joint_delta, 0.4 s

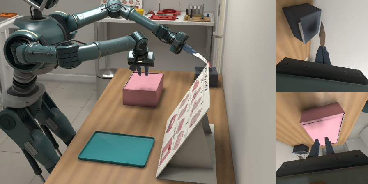R joints 101 36 -95 81 -58 69 -49, 541 -91 156, 2 54 -84, -100 2 -1, 20. L joints 112 28 -146 60 -132 -15 1, 759 229 165, 81 -44 -38, 43 2 90, 0. Torso joints 340. Base. Camera 762 -1706 723, -14 92 -38, 99 15 0

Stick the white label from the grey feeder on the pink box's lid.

R500500500500500501500500 L512493494487407489611499 T499 B500500500
